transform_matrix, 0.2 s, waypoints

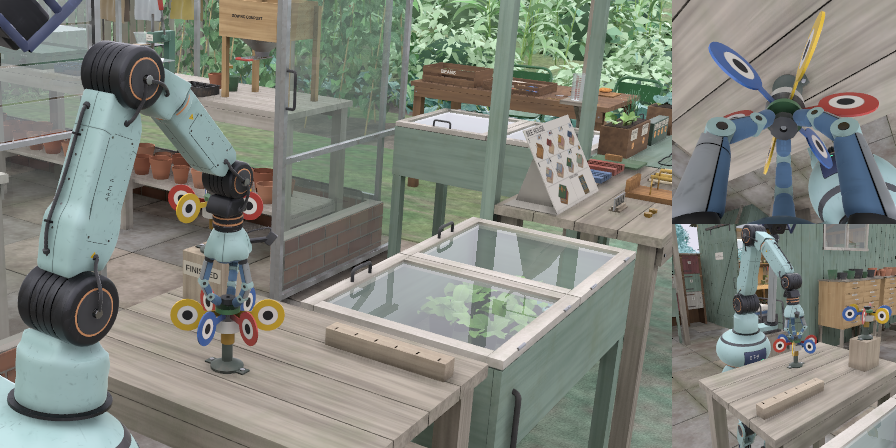R 380 46 153, 6 3 -100, -84 -54 -7, 25, tips 0 -20 146, 18 10 146, -19 10 146. Base. Camera -871 -1206 852, 75 59 -29, 63 -78 5
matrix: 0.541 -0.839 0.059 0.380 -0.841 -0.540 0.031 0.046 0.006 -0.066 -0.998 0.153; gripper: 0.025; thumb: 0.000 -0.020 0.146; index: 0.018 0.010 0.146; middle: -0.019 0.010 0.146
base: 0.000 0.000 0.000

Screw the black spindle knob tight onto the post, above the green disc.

matrix: 0.363 -0.930 0.064 0.380 -0.932 -0.362 0.018 0.046 0.007 -0.066 -0.998 0.152; gripper: 0.012; thumb: 0.000 -0.019 0.146; index: 0.016 0.009 0.146; middle: -0.018 0.009 0.145
